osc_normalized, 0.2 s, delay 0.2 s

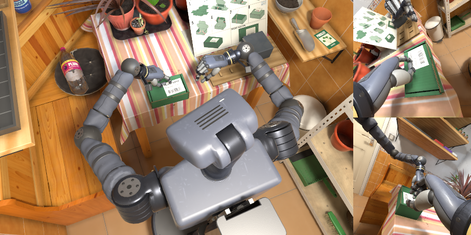R 484 -179 898, -9 63 -77, 19 77 61, 8, tips 14 29 125, 16 62 125, 6 44 74, -10 40 66, -21 39 60. L 561 -1 832, -1 6 -100, -21 98 6, 0, tips 33 -78 95, 29 -112 120, 5 -41 64, -10 -37 59, -22 -38 55. Base. Camera -84 161 1880, 40 -16 -90, -38 -93 0

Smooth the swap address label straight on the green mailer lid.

[-0.005, -0.007, 0.005, 0.000, 0.000, 0.000, 0.87, 0.000, 0.000, 0.000, 0.000, 0.000, 0.000, 0.000, 0.000, 0.000, 0.000, 0.000, 0.000, 0.000, 0.000, 0.000, -0.102, -0.047, -0.008, 0.000, 0.000, 0.000, 1.00, 0.000, 0.000, 0.000, 0.000, 0.000, 0.000, 0.000, 0.000, 0.000, 0.000, 0.000, 0.000, 0.000, 0.000, 0.000, 0.000, 0.000, 0.000]
